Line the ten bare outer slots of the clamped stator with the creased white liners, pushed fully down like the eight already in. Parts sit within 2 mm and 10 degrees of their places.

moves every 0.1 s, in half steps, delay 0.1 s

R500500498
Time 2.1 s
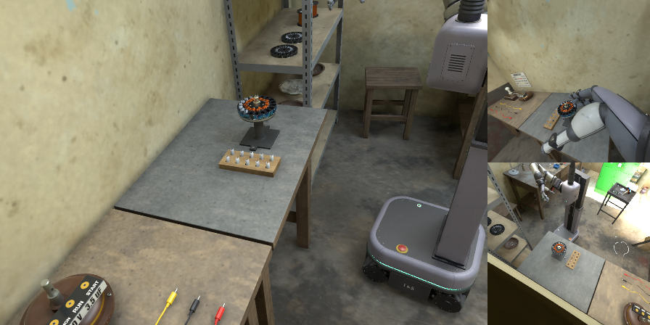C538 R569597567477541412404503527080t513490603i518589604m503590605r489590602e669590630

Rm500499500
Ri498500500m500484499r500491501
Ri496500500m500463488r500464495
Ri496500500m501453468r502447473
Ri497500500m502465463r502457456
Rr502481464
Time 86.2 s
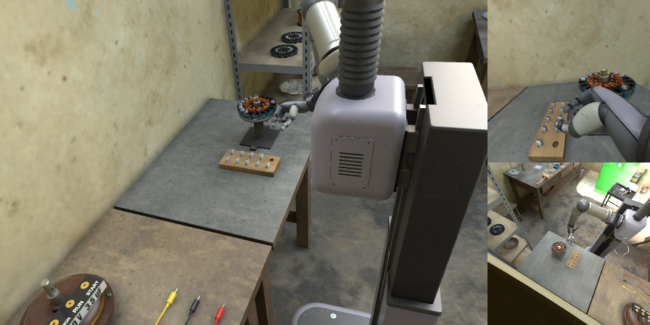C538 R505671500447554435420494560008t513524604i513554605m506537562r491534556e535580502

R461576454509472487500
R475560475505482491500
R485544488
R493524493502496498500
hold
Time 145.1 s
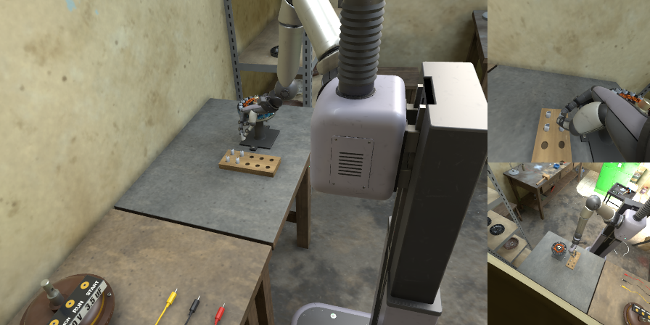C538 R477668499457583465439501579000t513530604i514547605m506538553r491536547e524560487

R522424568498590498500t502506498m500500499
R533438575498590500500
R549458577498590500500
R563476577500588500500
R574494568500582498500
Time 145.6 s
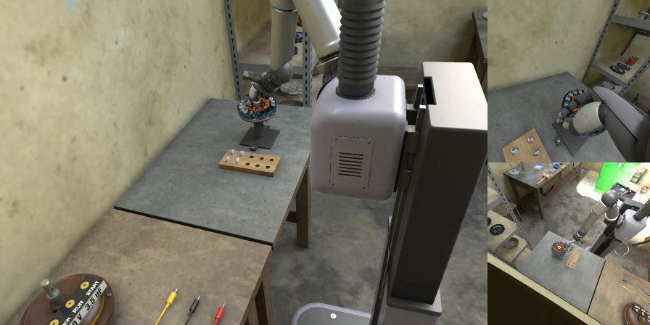C538 R482653515445584496498503600000t513530604i514547605m506538552r491536547e519548469

R581508553500574498500
R579518537500562500500
R571524522500548500500
R556526512500534500500
R537526504500520500500
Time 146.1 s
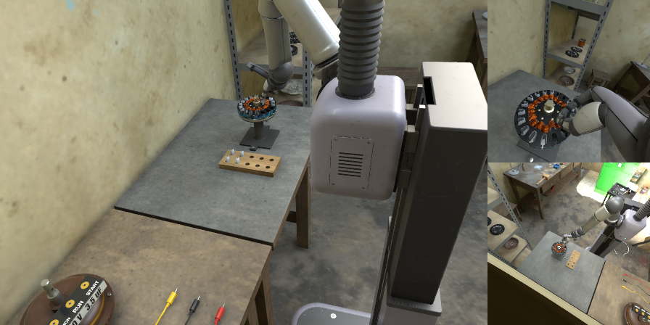C538 R498654527450584522547504588000t513530604i514547605m506538552r491536547e509551464

R520520500e481520510
Re486512504
hold
R500500498
hold
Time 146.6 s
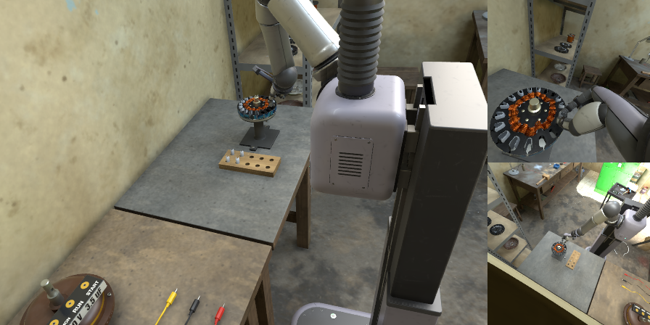C538 R502658527452584527554504584000t513530604i514547605m506538552r491536547e505554466

hold
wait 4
R500502498502500498500
R498506498504500496500
R498508498
R498508498
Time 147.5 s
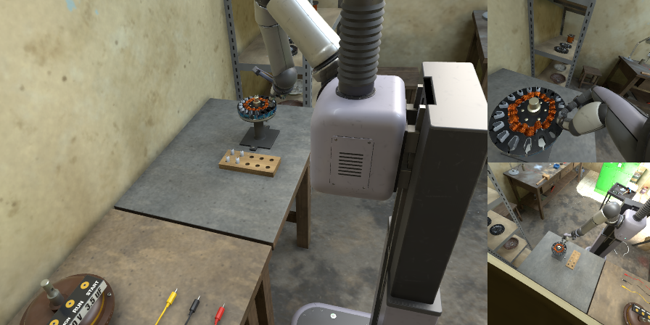C538 R503659528453584527554503584000t513530604i514547605m506538552r491536547e504555466

R500506498
R500504498
R500504498
hold
hold
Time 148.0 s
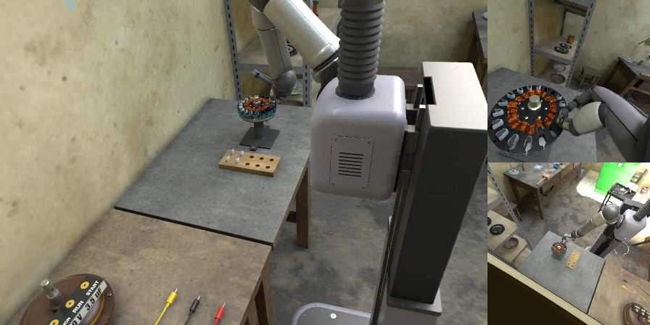C538 R502660528454584528554502584000t513530604i514547605m506538552r491536547e502557466

hold
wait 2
R500502498
R498502498
hold
R498502498t500505499i500494498
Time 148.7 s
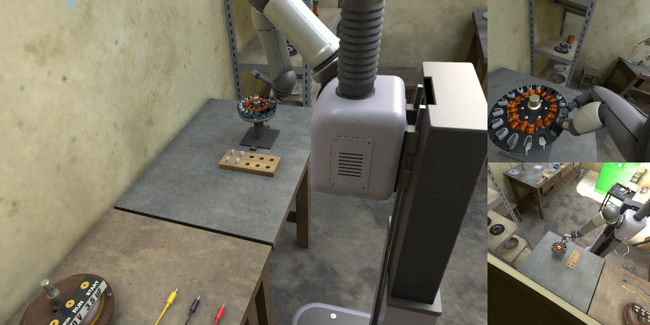C538 R502661528454584528554502584000t514530604i514547605m506538552r491536547e502557467

Rt500502500i500498500
R500498498t500499500i500501500
R500492498t500498500i500502500
R500486498t500497500i500503500
R498482498502496502500t500497500i500503500
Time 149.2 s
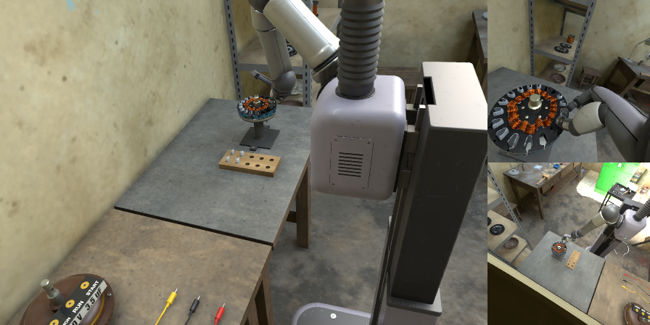C538 R502661528454584528554502584002t514528604i514548606m506538552r491536547e502557466

R496480496507494505500i500505500m500500502r500499502
R492480497513490511500i499504500m500499506r500499504
R489482495518486518500t499499500m500499504r500499504
R483482496523480524500m500499506r500499505
R481484494525476529500r500499504
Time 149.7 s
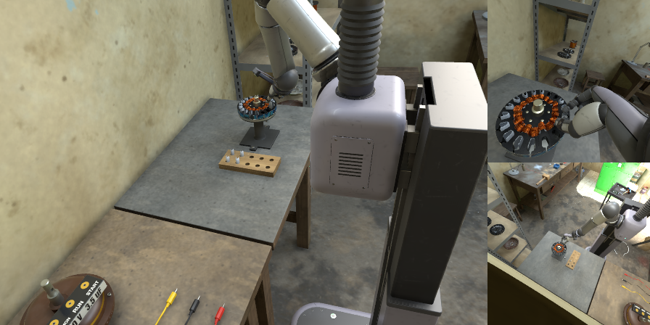C538 R501657528449580530550499587007t513525604i513554606m506537557r491535551e505555467

R479490494530472533500m500500504r500499503
R477494495530472537500r500500502
R477498495531470539500
R475498497529470541500m499500501
R477500497527472539500
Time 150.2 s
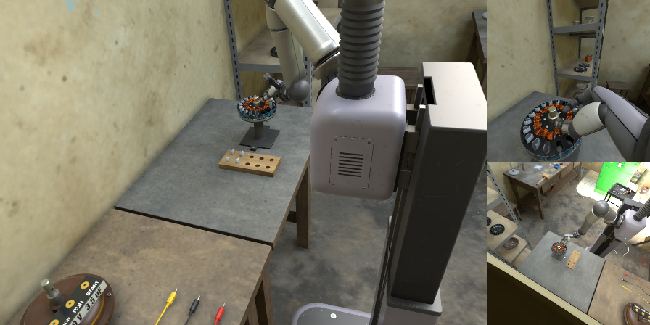C538 R496655527427560532534491594007t513525604i513554606m506536561r491534555e511561480

R481502496522476536500
R488506497515484524500
R494512497
R496514498
R498516498
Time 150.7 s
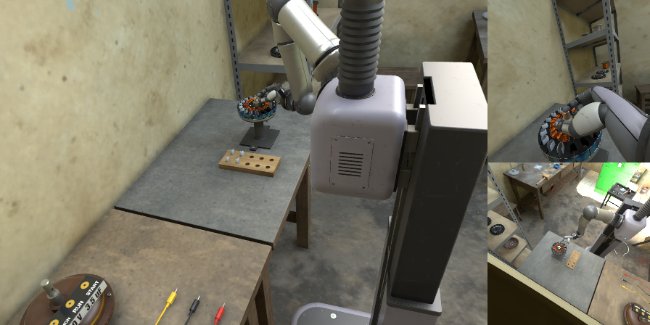C538 R492655527411538527522484596007t513525604i513554606m505536562r491534555e514573491

R498516500
R500518498
R500522498
R500526500
R500530500
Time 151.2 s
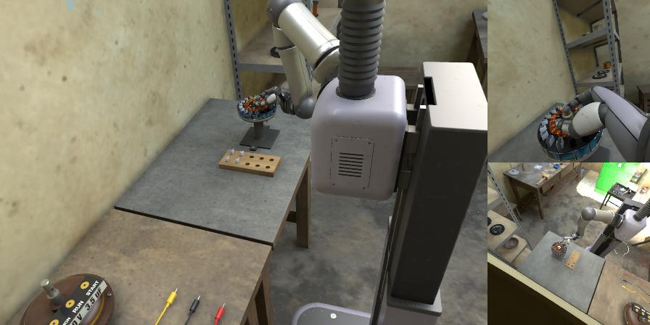C538 R491658527411537527522483596007t513525604i513554606m505536562r491534555e514576493

R500530502r501499501
R500528500
R500524500
R498520500
R498522500
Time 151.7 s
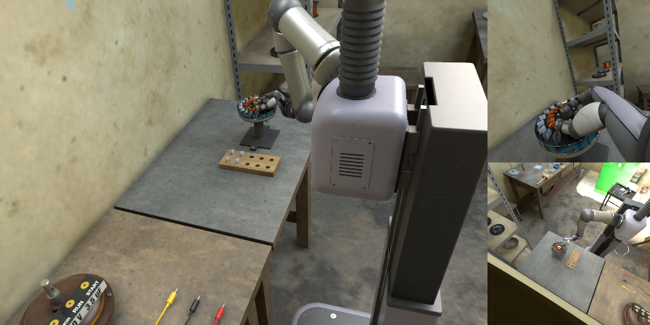C538 R492661527411538527522482596007t513525604i513554606m505536562r491533555e514580495

hold
hold
Rr501500501
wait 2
R496504500494504505500
R494486497492510503500
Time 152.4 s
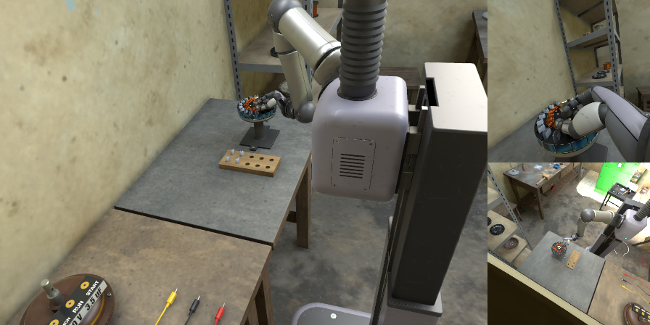C538 R492661527412538527521481596007t513525604i513554606m505536562r491534555e513580495

R482474484490534497500
R470466463487558491500r501500500
R461472444484580484500
R458486434478590480500r499500499
R458502436472596481500
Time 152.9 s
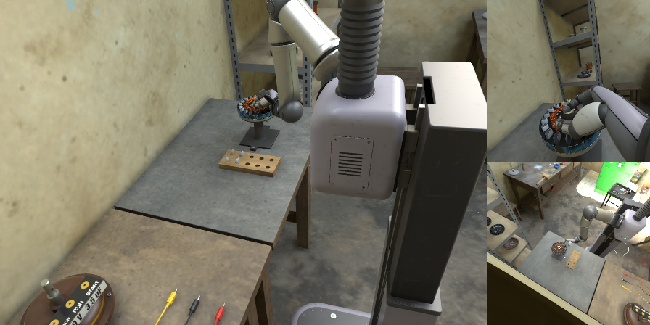C538 R488657524424544547546485588007t513525604i513554606m505536562r493534556e514571490

R457510441468598484500
R459516442464600488500
R459520442463600492500
R462526446462600498500
R462532452462600502500
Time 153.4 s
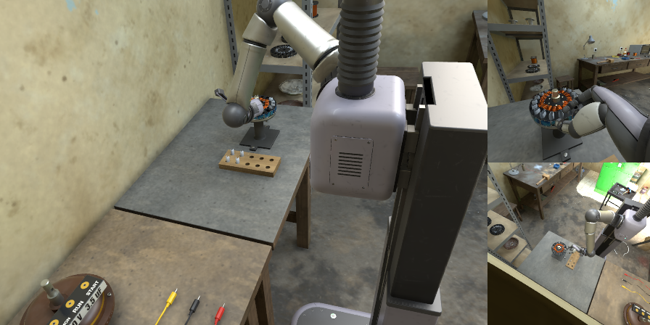C538 R481659513474563573591492540007t513525604i513554606m505536562r491533555e506574487

R465540456463600508500
R467548459467596512500
R470562463473582513500
R474574467481564510500
R478582470489538507500
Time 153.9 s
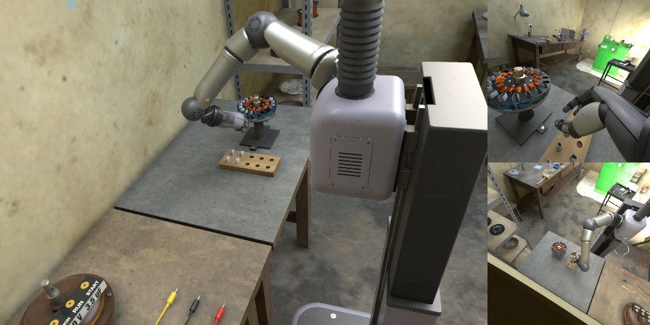C538 R475669504517580557597498474007t513525604i513554606m505536562r491533555e499587487

R485580476494518505500
R492566483
R497546490
R500526496
hold
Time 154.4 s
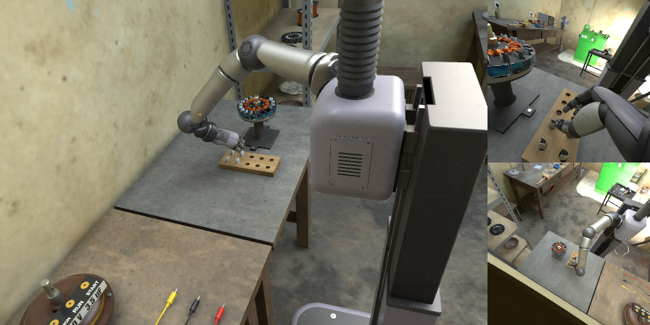C538 R472684500524584550591499458007t513525604i513554606m505536562r491533555e493600485

hold
hold
hold
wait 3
R503514508
R506526515500498500500
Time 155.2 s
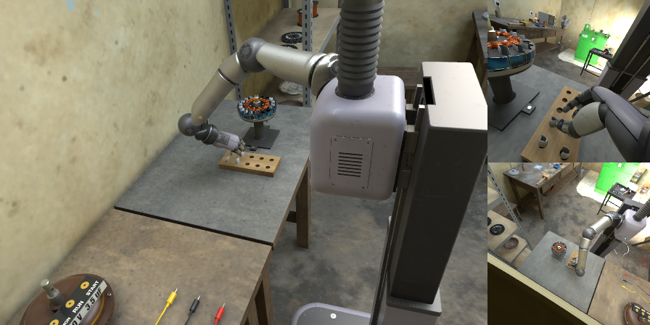C538 R472686500523584550591500458007t513525604i513554606m505536562r491533555e493601484

R508532519
R508528517
R505520511
R505514506
hold
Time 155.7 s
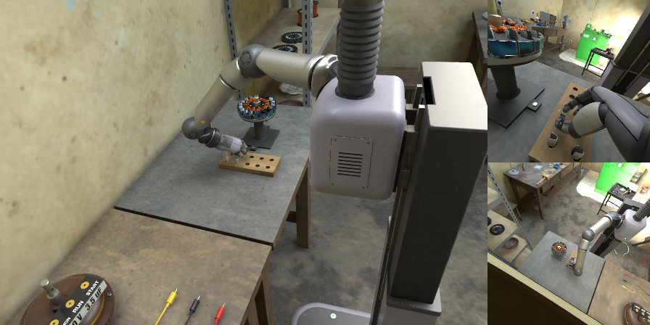C538 R473692503523584550591500459007t513525604i513554606m505536562r491533555e493605484

hold
hold
Rt500502501i500495500
Rt500503501i501494500
Rt500504500i501494500
R500498498t500506500i501494500
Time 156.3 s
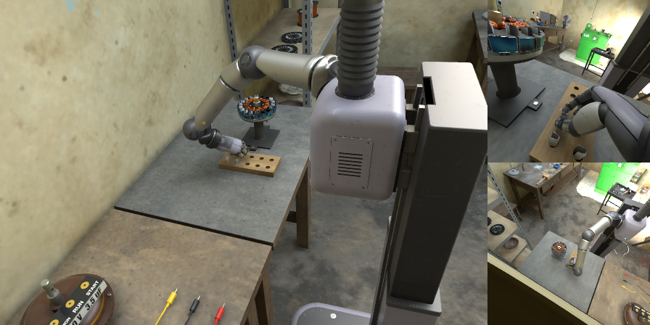C538 R473692504523584550591500459004t513526605i513550606m505536562r491533555e493606484

Rt500506500i501494500
Rt500504499i500495498
Rt501507497i501491496m501500498r500500498
Rt501508496i501492496m501500497
Rt501510497i501495497r500500497
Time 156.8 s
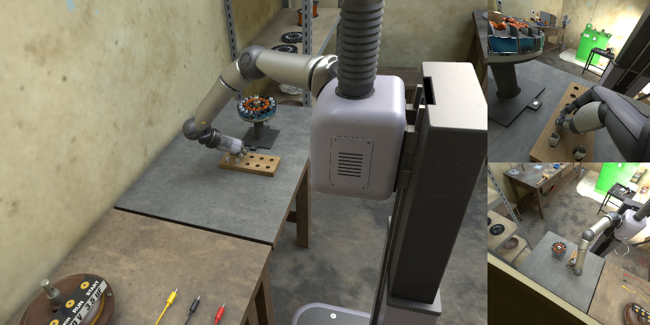C538 R473692504523584550591500459001t513527605i514545606m505536562r491534555e493606484

Rt501510497m500500497
Ri501493497m500500497r500500498
Rt501508498r500500498
Rm500500497r500500498
Ri502491497r500500498
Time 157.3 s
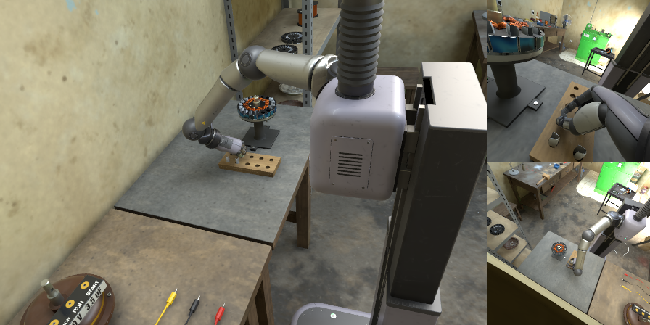C538 R473692504523584550591500459000t513529604i513547605m506536557r491534551e492606484

Rm500500497r500501498
R502488498
R502470498
R500438504m500501499r500501498
R498404514
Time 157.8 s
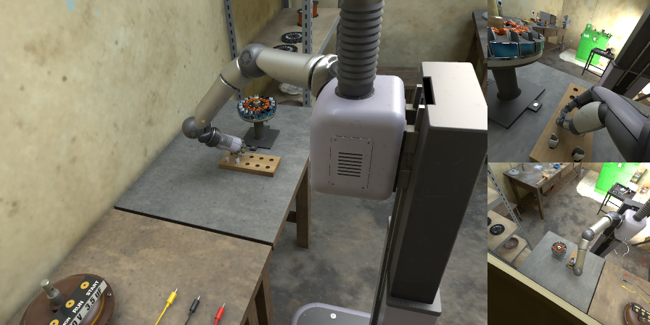C538 R473690504523584550591500459000t513529605i514547606m506536554r491535549e493605485

R499388522502486500500
R501396526504458500500
R505416524508430497500
R506436519514410498500
R508450515522402499500
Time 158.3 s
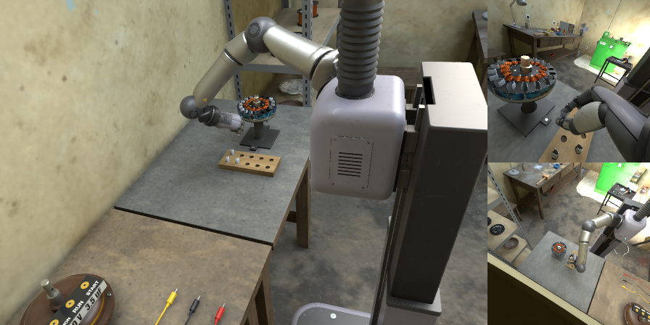C538 R472670509509582556599500483001t513529605i514547606m506537553r491535547e499589488

R508458515527400503500
R510464515529402507500
R512466515529402511500
R512468517530402517500
R512470519526400519500
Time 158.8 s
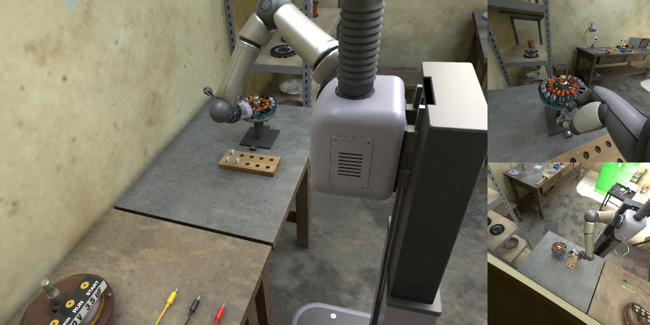C538 R473662513463570562586500551001t513529605i514547605m506537553r491535547e507575488

R512472519521400522500
R512472521514398520500
R512474521508398517500
R515474522503398512500
R517476522503400506500e597472505
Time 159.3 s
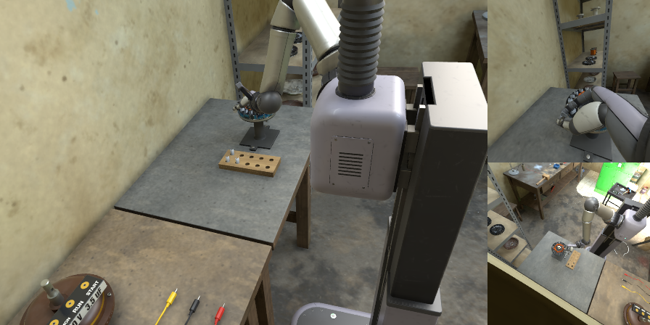C538 R473656518420555526531500595001t513529605i514547605m506537553r491535547e523566491

R519480524502402498500e570476498
R521484526505404489500e525480489
R523488526508402481500e474488485
R525492523511400475500e452500489
R526496517515400470500t502508497i500492497r500501500
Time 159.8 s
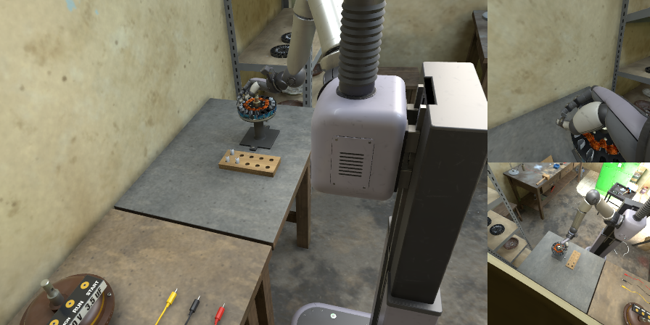C538 R477652522423557471463498593001t513529605i514547605m506537553r491535547e534561490

R528500513519400470500
R531502509523400473500
R530504503526400477500
R532506496528400483500
R531508492527402489500
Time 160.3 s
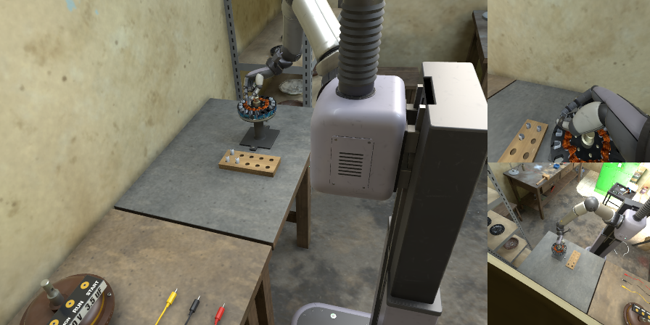C538 R484652524470575442411499545001t514529604i513547605m506537553r491536547e524565491

R531510488522408496500e480542518
R531514488516416498500e486542518
R527516487510428501500e488540517
R523518489506444499500e487536514
R515518490502462500500
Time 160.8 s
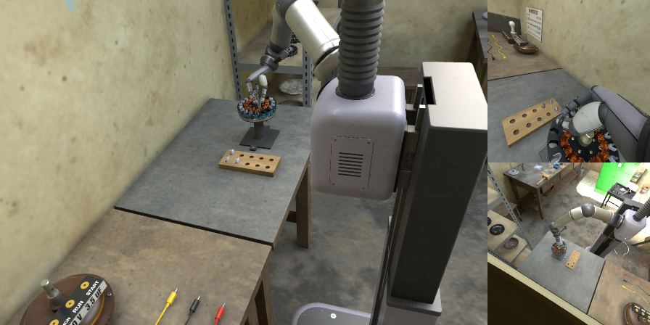C538 R492656522508584446401499485001t514529604i513547605m506537553r491536547e520574495

R509516493502478500500
R506510495
hold
hold
hold
Rt500508498
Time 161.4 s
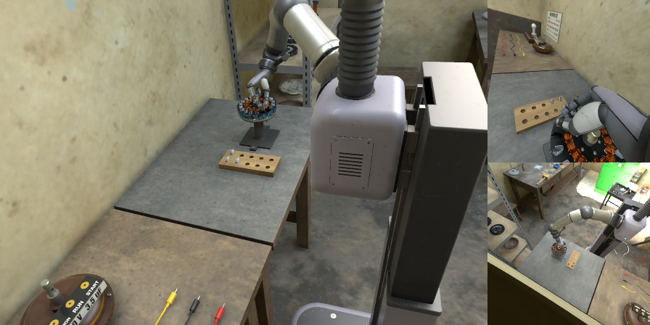C538 R494658522515584448404500472001t514529604i513547605m506537553r491536547e518578496

hold
hold
R498502498498496502500
R498504498498494504500
R498508498
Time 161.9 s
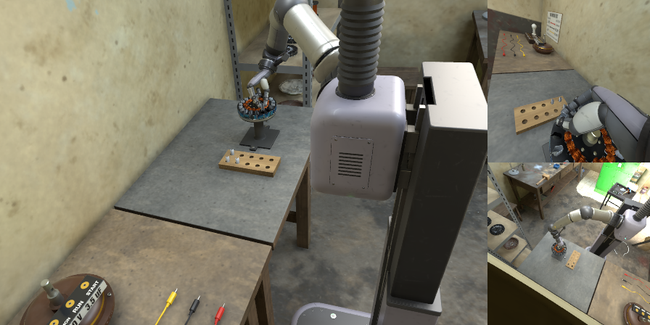C538 R493659522515584448404499471001t513529604i513547605m506537553r491536547e518578496

R500508498
R500506498
R500504498
R500504498
hold
